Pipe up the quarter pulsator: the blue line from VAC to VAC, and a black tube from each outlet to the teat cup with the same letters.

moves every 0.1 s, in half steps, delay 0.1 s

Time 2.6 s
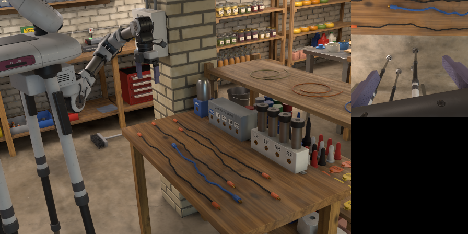C522 R465616639501600500566499425110e414590709

B512465500
B513462499
B514460499
B514459500
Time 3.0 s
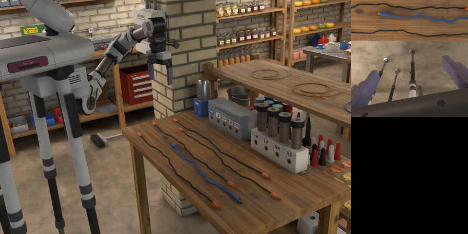C522 R479616631501600500566499425110e428590701

B514460500
B514461500
B513464500
B512467500
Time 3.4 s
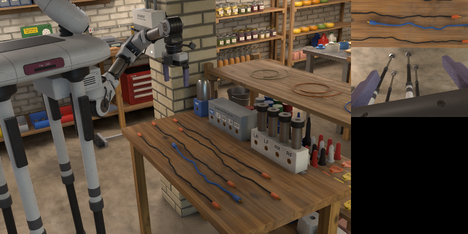C522 R496616621501600500566499425110e445590692

B510471500
B508476500
B506482500
B504489500
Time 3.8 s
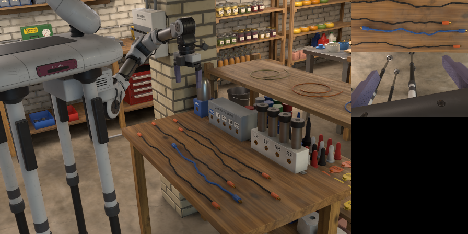C522 R507616615501600500566499425110e456590685

B502495500
hold
hold
hold
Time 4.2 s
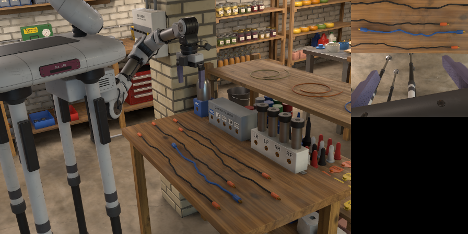C522 R508616614501600500566499425110e459590684

hold
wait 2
R499502496498498500500
R497502487494494501500
R496504481489492502500
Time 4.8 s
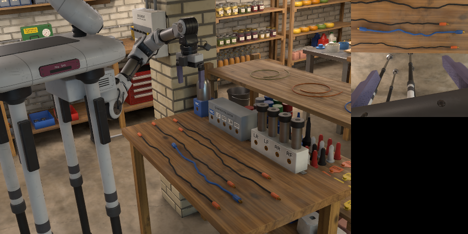C522 R508616613501600499567498426110e459590684

R493506474485490501500e493500505
R492506468481486502500e489498506
R488504459479482504500e489500506
R488502452474480505500e491502506
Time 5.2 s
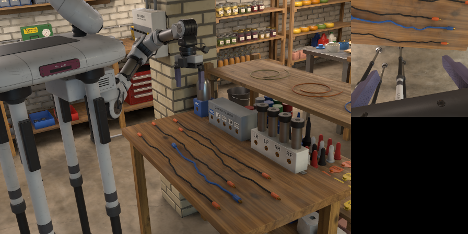C522 R507617607500599487573491433110e458590685

R486500448472476508500e488504508
R484498441469472512500e488504510
R481494437465468513500e486506509
R479486432462466517500e483506513
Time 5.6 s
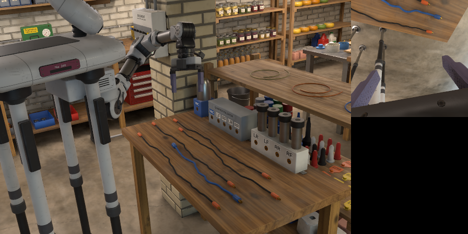C522 R503617595498594465586484451110e456590686

R479478432458462524500e481506512
R482472431455458529500e481506512
R484464429454454533500e481508512
R486456432453452539500e481510512
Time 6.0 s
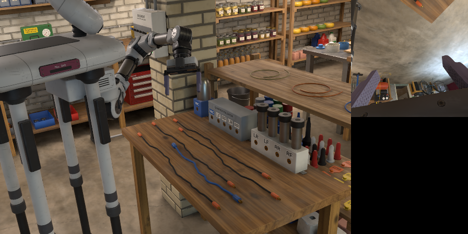C522 R499612580496578437598491483110e452591688

R490448439449452547500e479510514
R499440447446450552500
R507436455445448558500
R518434465446448564500
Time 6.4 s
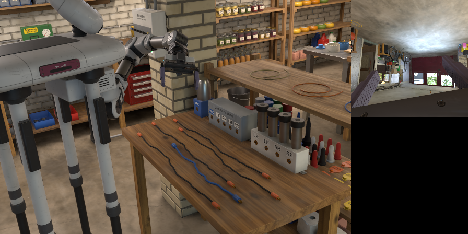C522 R497600567501548413595527517110e447592691

R527434479442448570500
R538436494440448573500
R549444510439448575500
R558454526437448579500
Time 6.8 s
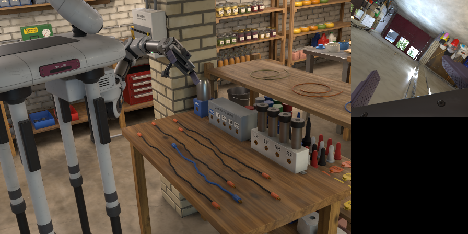C522 R504586563521513403556579523110e441594693

R563468542434448580500
R568482557432448580500
R571500572427450583500e476512509
R571520582422450588500e482514508
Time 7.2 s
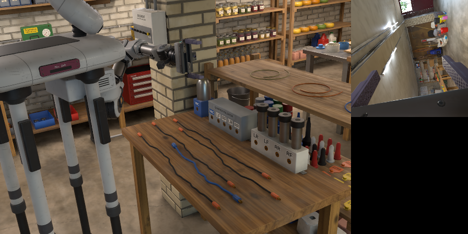C522 R518580573556491418495599486110e435596696

R565540587418450591500e490518508
R556566585417450593500e500520508
R541590578419452593500e509520508
R524612570423452592500
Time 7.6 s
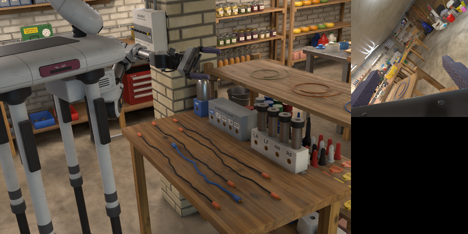C522 R531591592585500448455550426110e432600698

R508634571430446592500
R489656580435438595500
R470666586442430592500e505518503
R453662588454424584500e505516503
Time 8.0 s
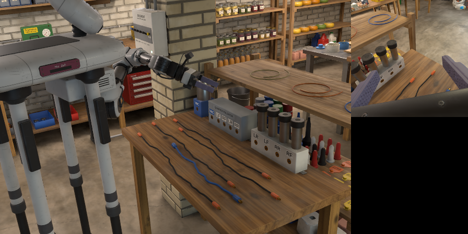C522 R532622608587543475484477404110e434605700

R447648589464422574500e504510503
R447630589473420562500e504504501
R449612589481422551500
R451598588487424544500
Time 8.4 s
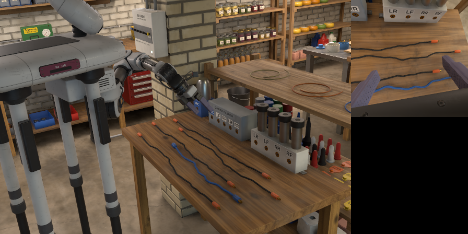C522 R521653627561580502553462424110e435609701

R450586583492428537500
R449574577498432530500
R446564571503436525500
R446554564505440524500
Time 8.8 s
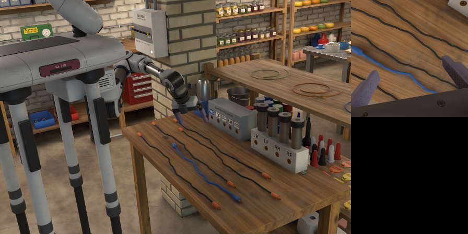C522 R510671645531593521591478466110e434609701

R447546556506444520500
R449540551508450518500
R452532545509456514500
R457524538510462512500
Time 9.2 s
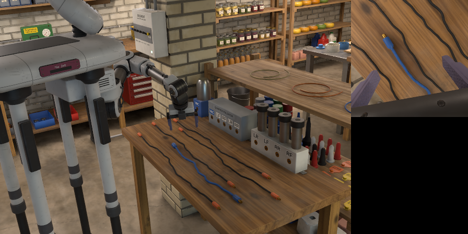C522 R499682657505594533600493505110e433609701

R463520531510468510500
R468516526508474510500
R473512521507480508500
R481508514505486505500
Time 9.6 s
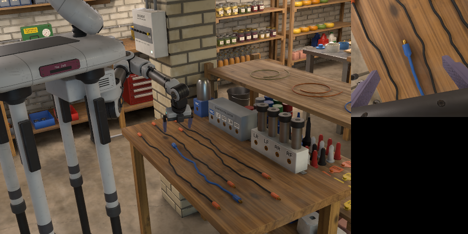C522 R491686664490592538596499528110e433609701

R488504508504490503500
R495502503
R498500502
hold
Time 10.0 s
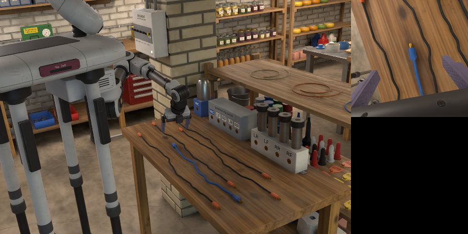C522 R489687665486591539594500533110e433610701

hold
R502500500502500500500
R502506500502500500460
R502514502500500500460
